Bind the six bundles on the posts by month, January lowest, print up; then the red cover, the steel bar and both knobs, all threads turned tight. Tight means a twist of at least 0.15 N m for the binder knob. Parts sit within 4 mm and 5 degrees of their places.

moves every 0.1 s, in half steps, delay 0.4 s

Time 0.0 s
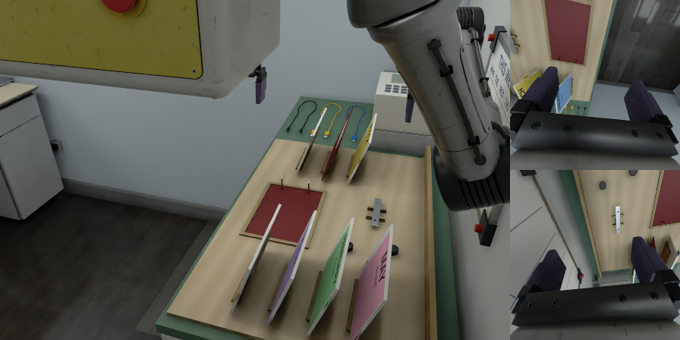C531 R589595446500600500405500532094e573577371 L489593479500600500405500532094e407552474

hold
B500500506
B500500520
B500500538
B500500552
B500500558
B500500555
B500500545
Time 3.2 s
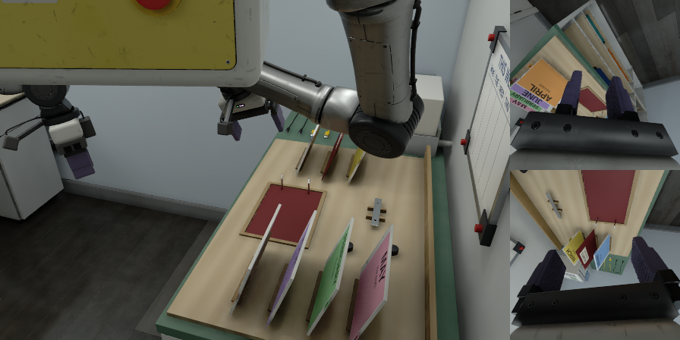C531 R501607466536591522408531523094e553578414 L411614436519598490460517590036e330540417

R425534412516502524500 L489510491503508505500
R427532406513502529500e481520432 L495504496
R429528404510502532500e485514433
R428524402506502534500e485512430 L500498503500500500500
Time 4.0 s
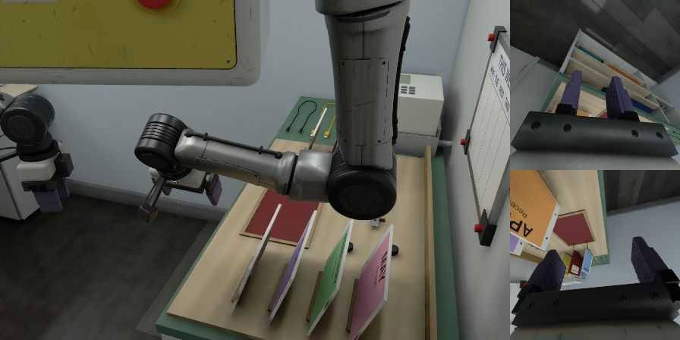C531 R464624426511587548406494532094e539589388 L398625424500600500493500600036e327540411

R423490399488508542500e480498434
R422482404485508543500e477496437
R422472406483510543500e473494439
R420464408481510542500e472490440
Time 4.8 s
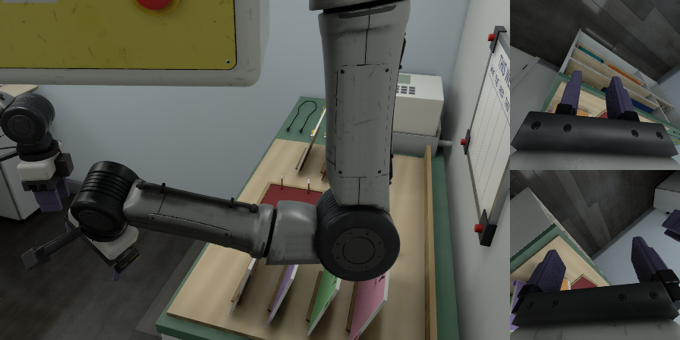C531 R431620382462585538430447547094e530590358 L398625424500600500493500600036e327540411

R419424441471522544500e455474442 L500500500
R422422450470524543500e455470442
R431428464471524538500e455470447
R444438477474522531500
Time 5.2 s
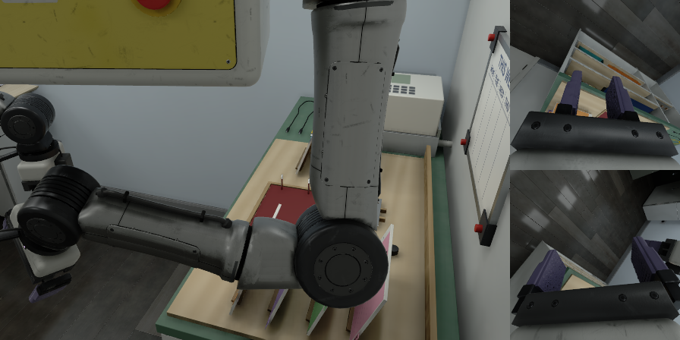C531 R413608364440575529455439565094e522587345 L398625424500600500493500600036e327540411

R461454488481518523500e470468452
R475470492487512515500e480468452
R488486495494506508500e489480470
Re498494490
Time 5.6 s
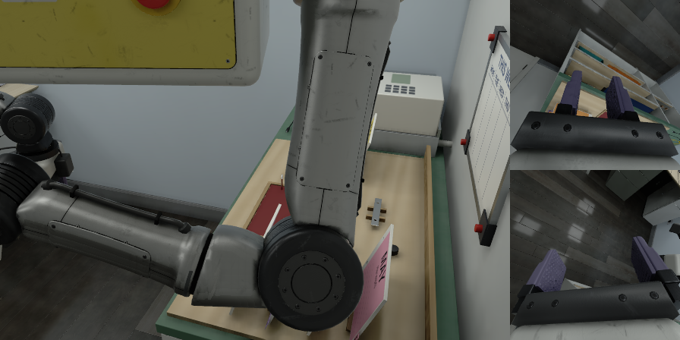C531 R397592354425560526486447583094e512581332 L398625424500600500493500600036e327540411

hold
hold
hold
B500500496
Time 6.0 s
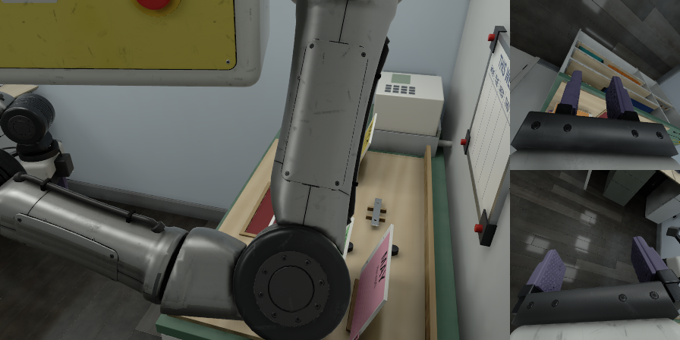C531 R392586353421555527498453588094e507575323 L398625424500600500493500600036e327540411

B500500490
B500500483
B500500476
B500500469
B499500462
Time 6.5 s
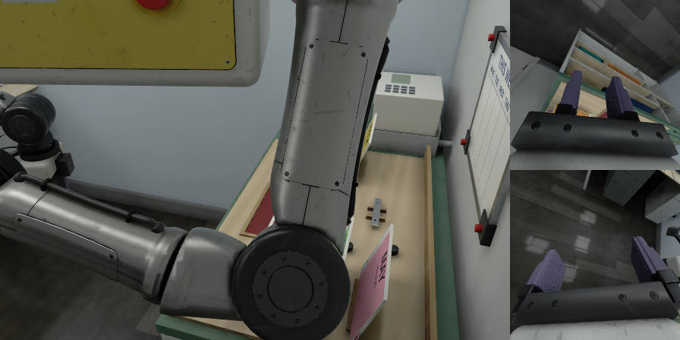C531 R392586353421555528498453588094e507575323 L399625424500600500494500600036e328540411

B499500455
R500500500 B500500449
B500500444
B499500440
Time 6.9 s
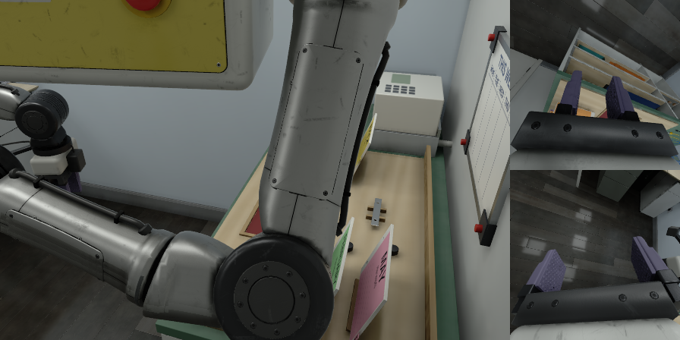C531 R391586359424555534505453588094e504575320 L403625429500600500502500600036e331540421

B499500435
B499500430
B500500426
B499500423
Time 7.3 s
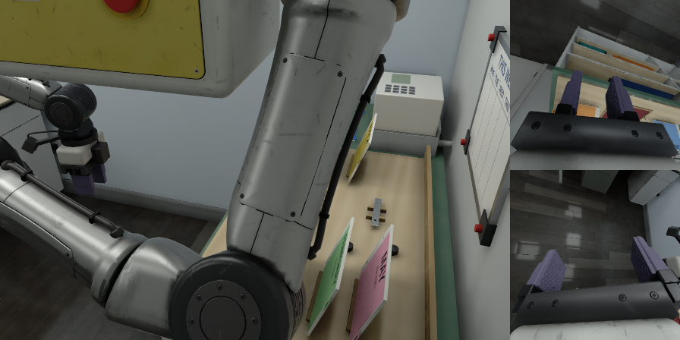C531 R390586371430555546519453586094e496575314 L414625438500600500518500598036e340540440

B499500421
B499500420
B499500418
B499500417
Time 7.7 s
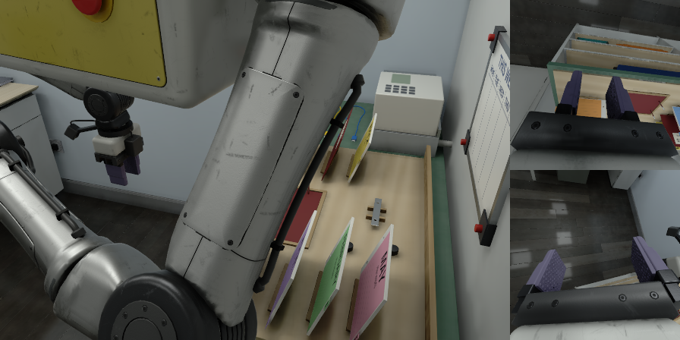C531 R392586385440555558535453581094e483575309 L427625446500600500536500593036e358540464

B500499417
B500499417
B499500418
B499500420
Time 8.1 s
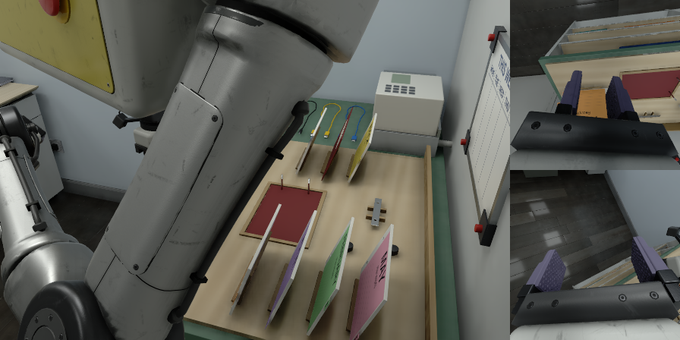C531 R398586402456555571554453570094e468575306 L447625453500600500558500582036e384540487

B499499423
B500499426
B500500429
B499500433
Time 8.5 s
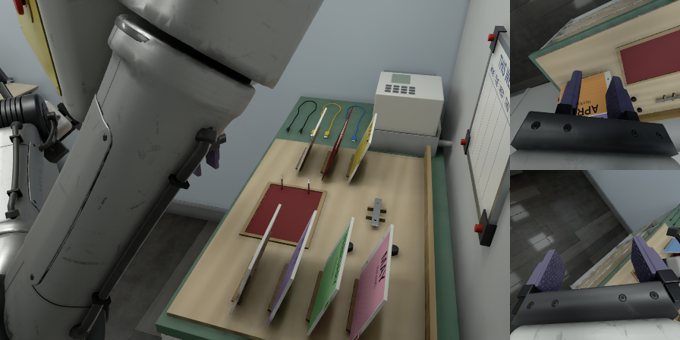C531 R408586417475555580570453554094e452575306 L469625454500600500577500564036e417540503

B499499438
B500499443
B500500449
B500500454
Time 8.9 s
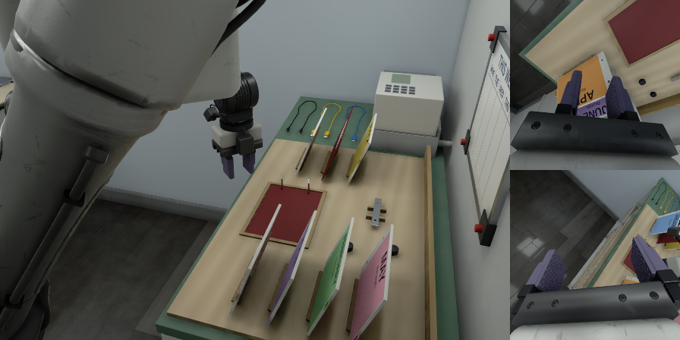C531 R421587428494555583580453537094e438575311 L489625450500600500589500545036e449540510

B500500460
B500500467
B500500474
B500500481
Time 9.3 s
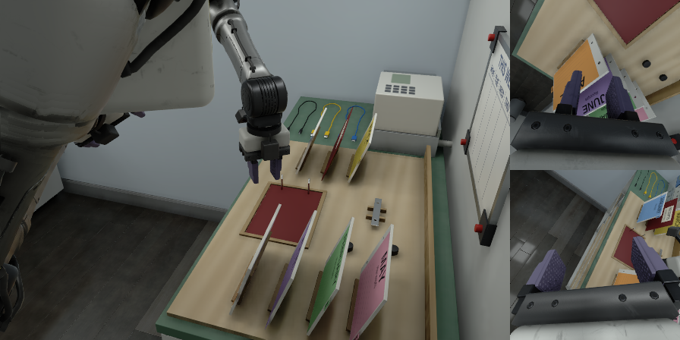C531 R433586435510555583586453520094e428575316 L504625444500600500596500527036e474540510

B500500488
B500500494
B501503492
B504510481
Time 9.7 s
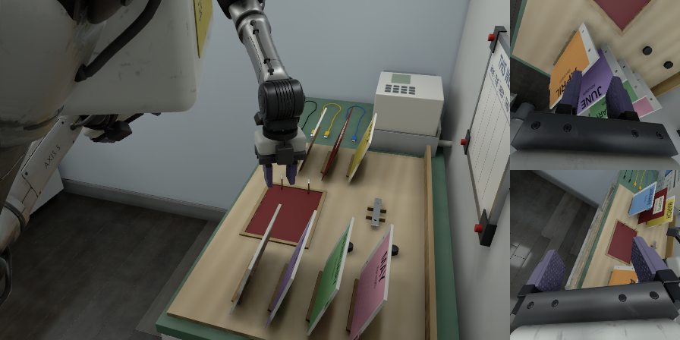C531 R440586438518555582587453513094e423575320 L511625440500600500598500518036e489540509

B507519466
B508527452
B509534441
B509538433
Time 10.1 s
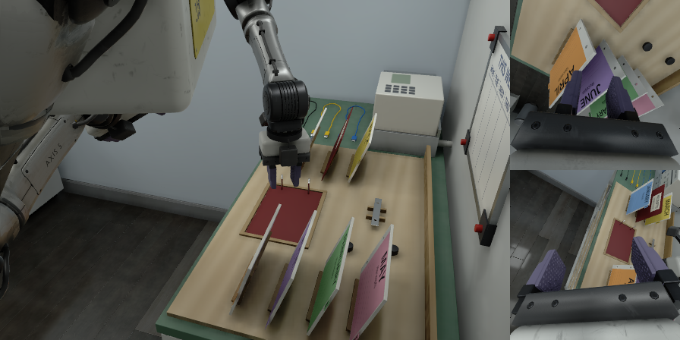C531 R442587439521555581588453510094e422575321 L513625439500600500599500515036e494540508

B508541429
B506541429
B503539433
B501535439
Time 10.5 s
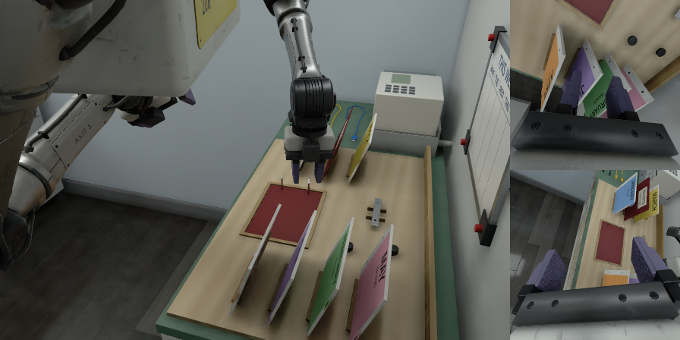C531 R458586454533555577588453496094e420575338 L528625443500600500600500499036e516540514

B500530448
B498522461
B498514475
hold
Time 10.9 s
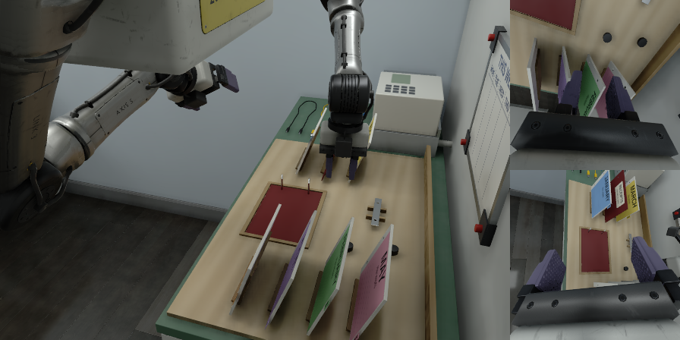C531 R479586472548555568585453477094e418575367 L545625446500600500598500478036e549540517

hold
hold
hold
hold
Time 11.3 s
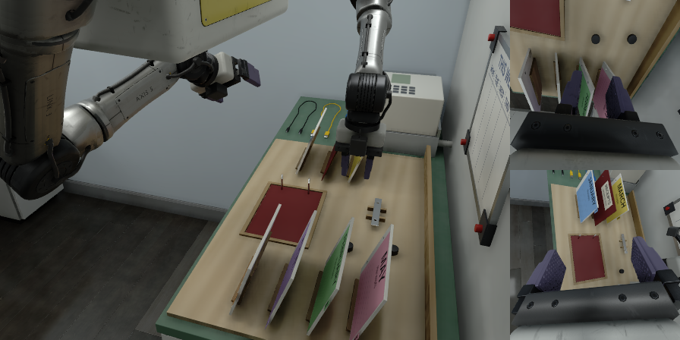C531 R490586480555555563582453468094e418575384 L553625447500600500595500468036e568540517

hold
hold
R500508500e500508500 L500508500e500508500
R500522500e500522500 L500522500e500522500
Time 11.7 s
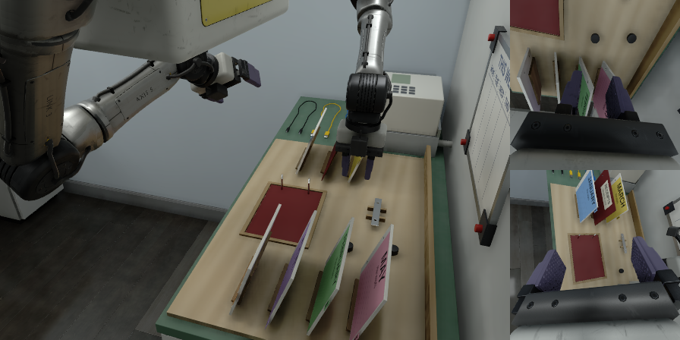C531 R490586479555555563583453469094e418575384 L553625446500600500595500468036e568540517

R500538500e500536500 L500538500e500536500
R500548500e501542498 L500548500e498546499
R500550500e500542497 L500550500e500546497
R500544500e498540499 L500542500e501542498
R500540500e500540500 L500540500e500540500
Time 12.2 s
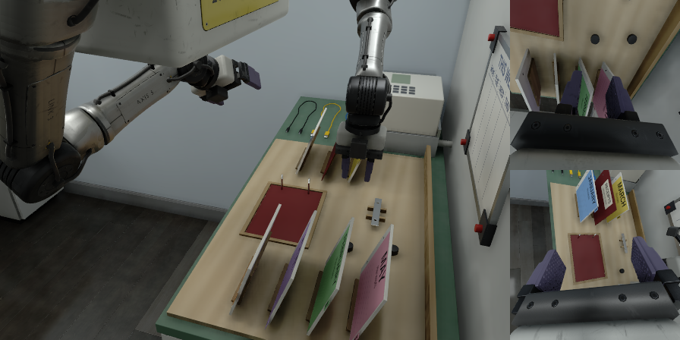C531 R490589479555555563583453469094e418577384 L553627446500600500595500468036e568542517

R500540500e500540500 L500540500e500542500
R500540500e500542500 L500540500e500542500
R500540500e500542500 L500540500e500540500
R500538500e500540500 L500538500e500540500
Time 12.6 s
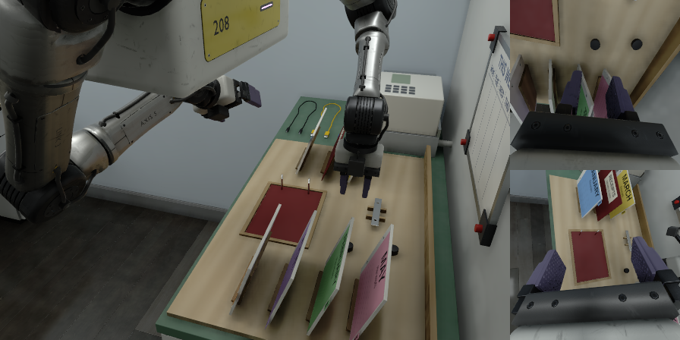C531 R490599479555555563582453469094e418586384 L553637446500600500595500468036e568552516

R500528500e499538502 L500528500e500536503
R500514500e499524502 L500514500e500520503
R499502502
hold
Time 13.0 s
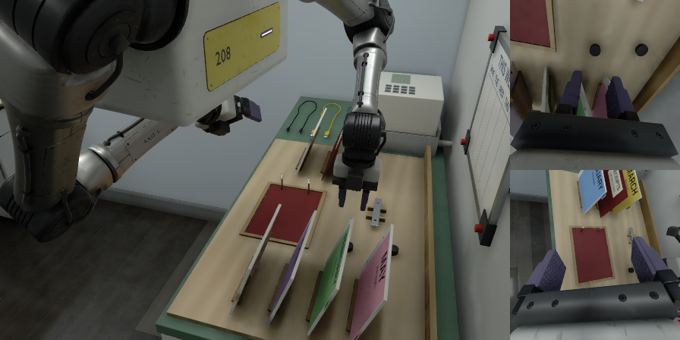C531 R490608479555555563582453469094e418595384 L553646446500600500595500468036e568561516

hold
hold
L498516499
L500532497
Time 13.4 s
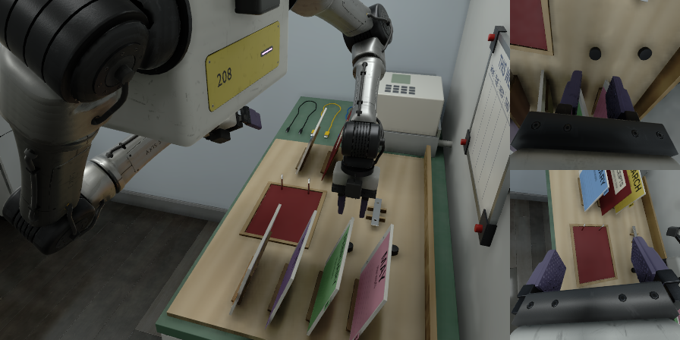C531 R490612479555555563582453469094e418601384 L553650446500600500595500468036e568565517

L498536496
L498532499
L500520500
L500506500
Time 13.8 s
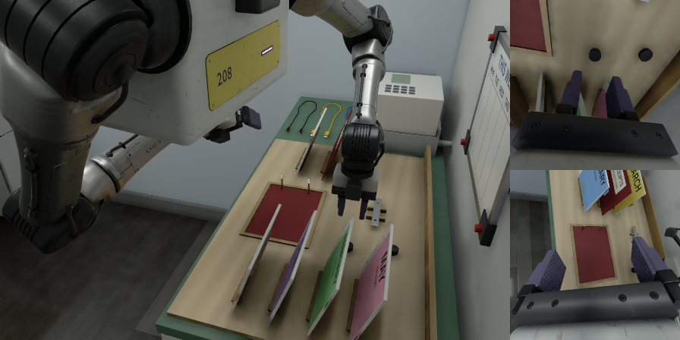C531 R490612479555555563582453469094e418600384 L553652446500600500595500468036e567566516

hold
hold
L500514500
L501532498
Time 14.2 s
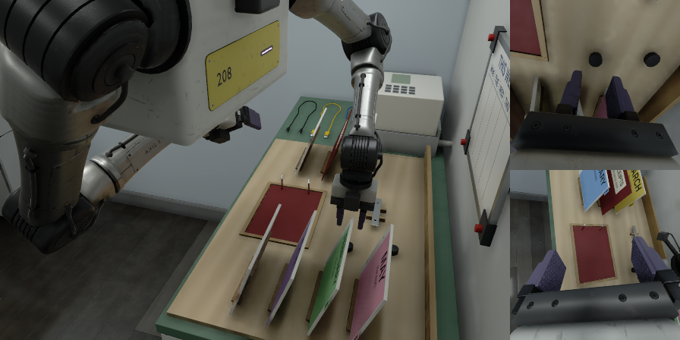C531 R490612479555555563583453469094e418600384 L553658446500600500595500468036e567570514

L500550497
L500562497
L498562499
L498552499500502500464
L500538500
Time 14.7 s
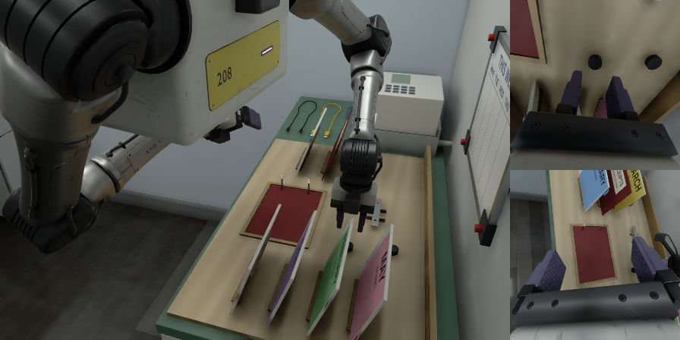C531 R490612479555555563582453469094e418600384 L553661446500600500595500468036e566571513

L500528500498500499500
L500514500
hold
hold
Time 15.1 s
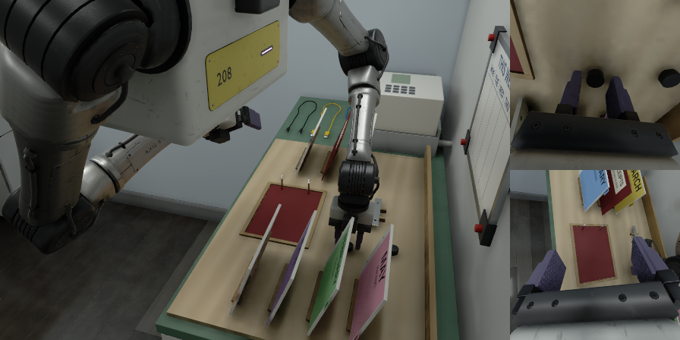C531 R490612479555555563583453469094e418600384 L553674445500600500595500468036e565578509

hold
L498494512
L497480529
L494474557
R502500501 L491476583
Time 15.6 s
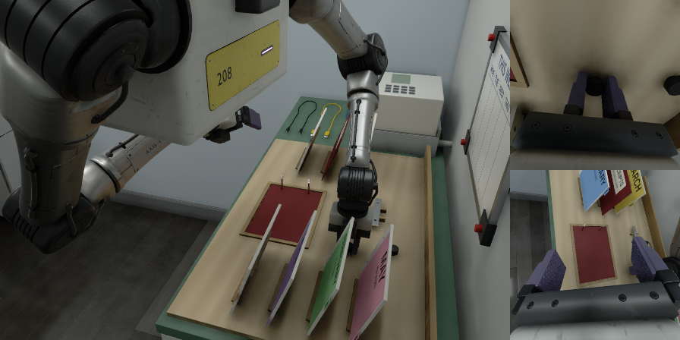C531 R490612479555555563582453469094e418600384 L553677445500600500595500468025e564580508

L488488596
L486500595
L490514572
L494524547
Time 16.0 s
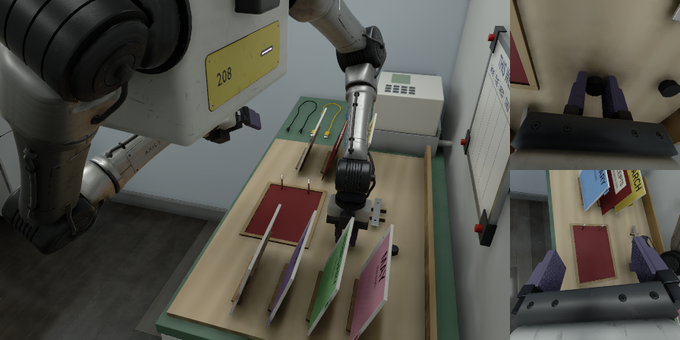C531 R490612479555555563583453469094e418600384 L552674452500600500595499468025e563575513

L499524523
L499520507
L500512500
hold
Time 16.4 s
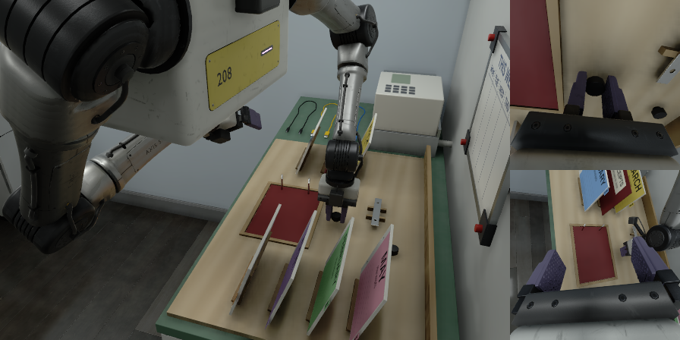C531 R490612479555555563583453469094e418600384 L549674471500600499595500468025e560565523

hold
L498500499
hold
hold
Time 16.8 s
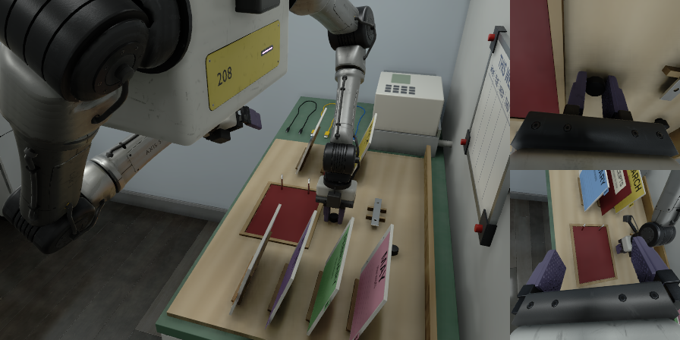C531 R490612479555555563582453469094e418600384 L549677474500600499595500468025e559566523

hold
L501500498500500500511
hold
hold
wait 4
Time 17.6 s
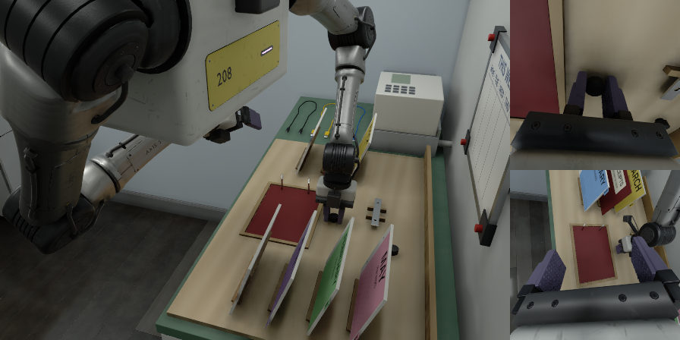C531 R490612479555555563582453469094e418600384 L549677474500600500595500468025e559566523

hold
hold
L500488500
L500472500
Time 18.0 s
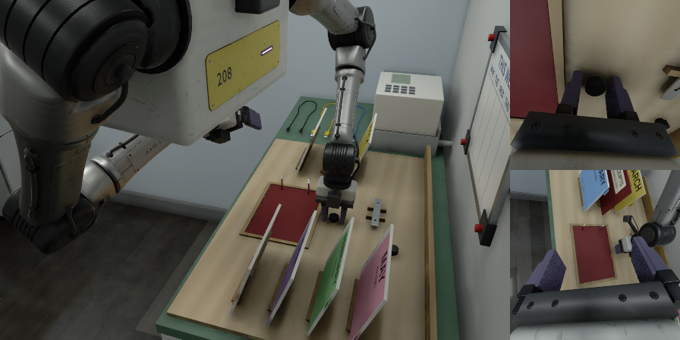C531 R490612479555555563582453469094e418600384 L549677474500600500595500468036e559566523

L512454492
L526440475
L545444452
L561460433
L570476423
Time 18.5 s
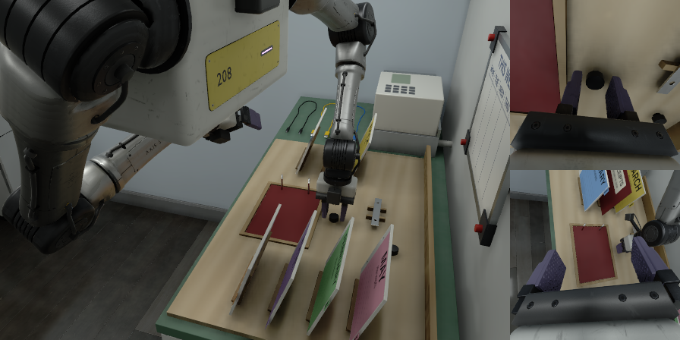C531 R490612479555555563583453469094e418600384 L549673474500600500595500468036e559564524

L574484421
L572494422
L570500425
L554506441
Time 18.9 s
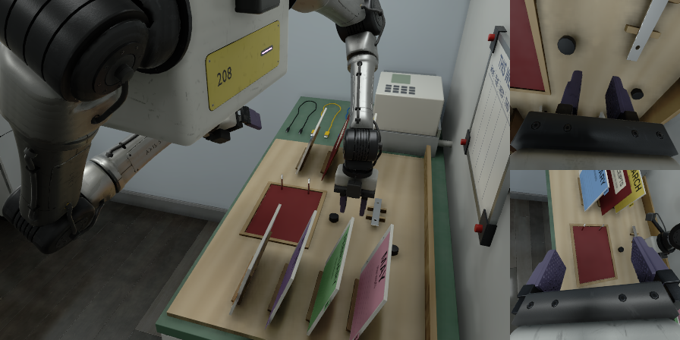C531 R490612479555555563582453469094e418600384 L558663464500600500595499468036e564560523

L535512464
L517510483
L505504494
hold
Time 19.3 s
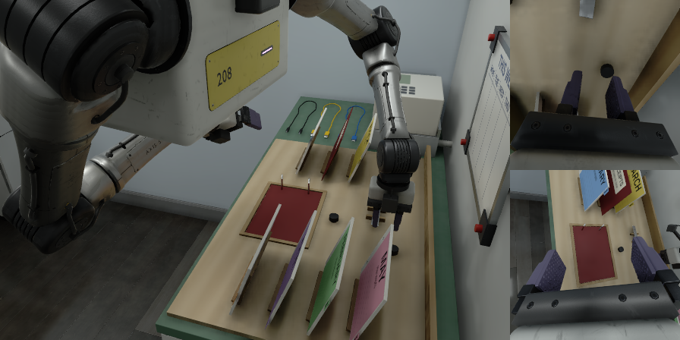C531 R490612479555555563582453469094e418600384 L576661446500600499595500468036e570567514

hold
L500520500
L501540498e503518481
L498552496
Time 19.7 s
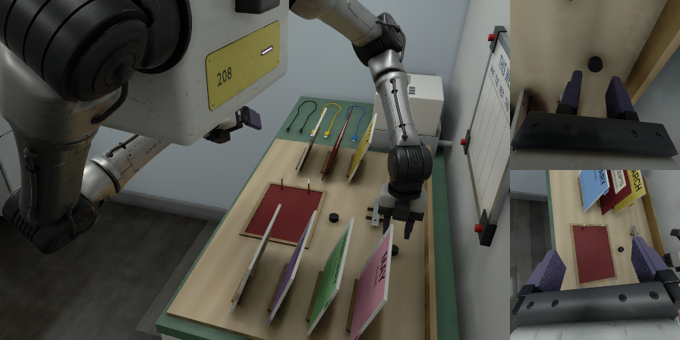C531 R490612479555555563582453469094e418600384 L579663442500600500595500468036e572570509

L500556497502500501464
L500548500
L500534500
L500518500
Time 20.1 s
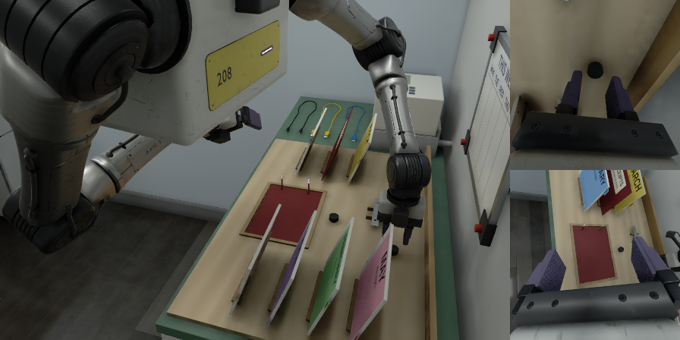C531 R490612479555555563582453469094e418600384 L579669442500600500595500468036e573572507

hold
hold
L501484496
L505470488
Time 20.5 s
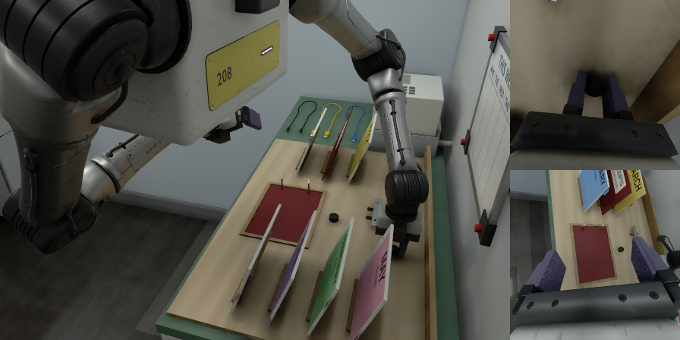C531 R490612479555555563582453469094e418600384 L579678442499600500595501468026e572577503

L512482479
L513508472
L508520478
L504520493
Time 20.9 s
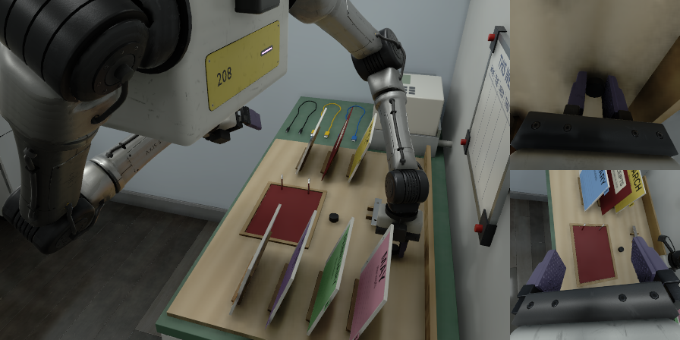C531 R490612479555555563583453469094e418600384 L579675441500600500595500468025e572577503

L502512501
hold
hold
L500502500498500499511
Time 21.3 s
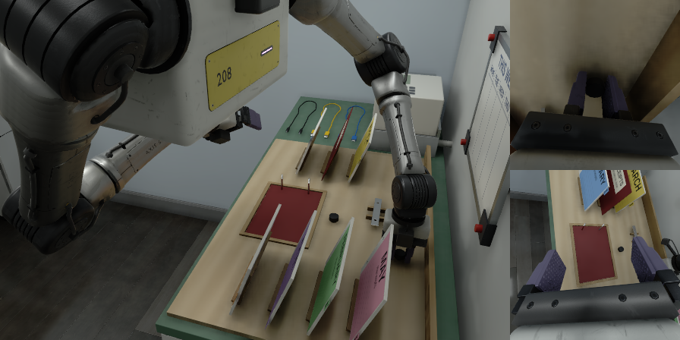C531 R490612479555555563582453469094e418600384 L581677436499600500595501468025e573579499

hold
hold
hold
hold
hold
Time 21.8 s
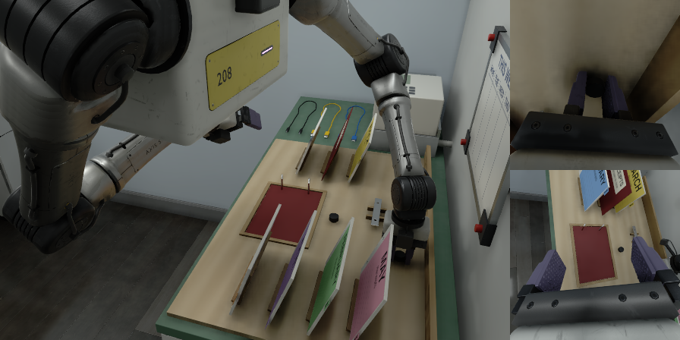C531 R490612479555555563583453469094e418600384 L581678437500600500595500468025e573579499

L499496502
L499480502
L500460503
L501438506502500501500
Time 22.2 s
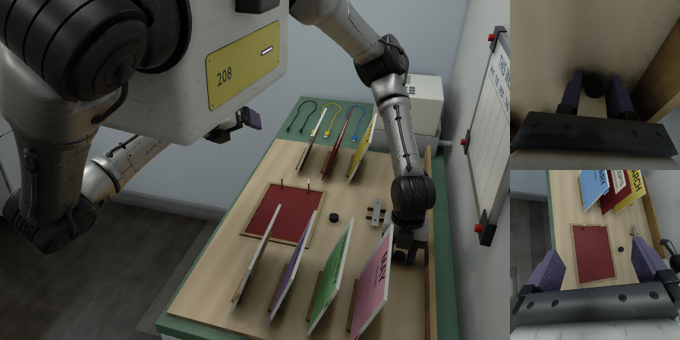C531 R490612479555555563582453469094e418600384 L581678437500600500595500468036e573579499

L497422513502500504500
L489412529502500504500
L480412549502500507492
L473420566502500507500
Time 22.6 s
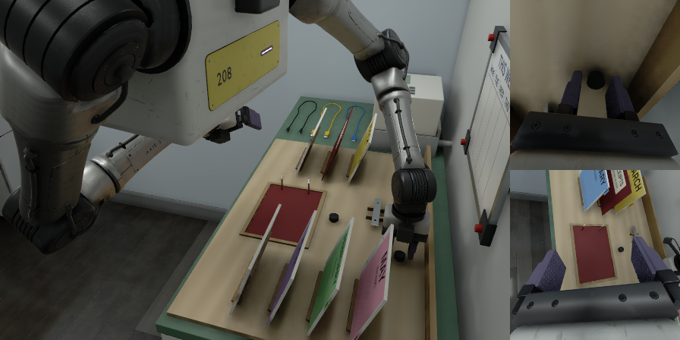C531 R490612479555555563583453469094e418600384 L581672437500600500595500468036e573577501

L472430578502500507500
L467440587504500508500
L465450593504500508500
L463458594502500510500
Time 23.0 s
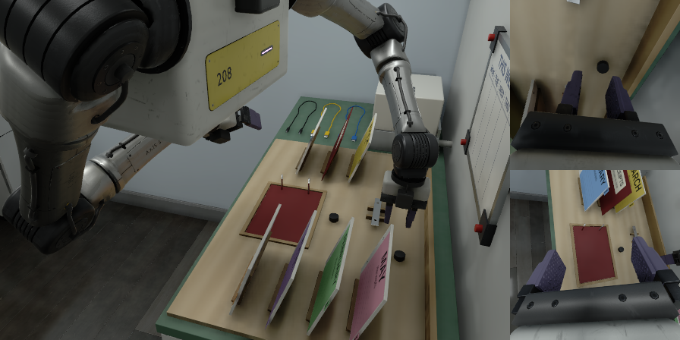C531 R490612479555555563583453469094e418600384 L578653445496600501595504468036e574565511

L464464597502500510500
L464470600504500508500
L461474600504500508500
L461478600502500507500
